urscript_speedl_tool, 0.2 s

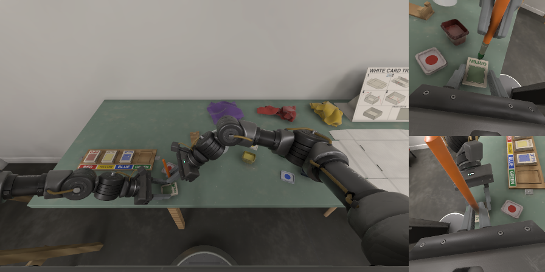R -128 534 271, -71 68 -20, -26 0 96, 10. L -156 620 262, 76 62 21, 26 0 -97, 51. Base. Head 0 48. Camera 642, 0 74 67, 100 0 0

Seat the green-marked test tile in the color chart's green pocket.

speedl(in_tool([0.003, 0.002, -0.038, 0.00, 0.00, 0.00]), a=5) # right
rq_move(255) # right
speedl(in_tool([0.013, -0.001, -0.029, 0.00, 0.00, 0.00]), a=5) # left
rq_move(159) # left
set_base([0.000, 0.000, 0.00])
set_head([0.00, 0.00])
